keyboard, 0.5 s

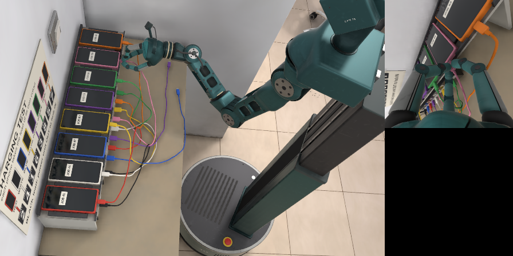R -65 1083 851, -84 54 0, 54 84 1, 3, tips 0 -3 147, 12 7 152, -11 6 152. Base. Camera 1228, 15 87 47, 99 -17 0

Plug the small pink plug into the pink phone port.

> f1 w1 x3
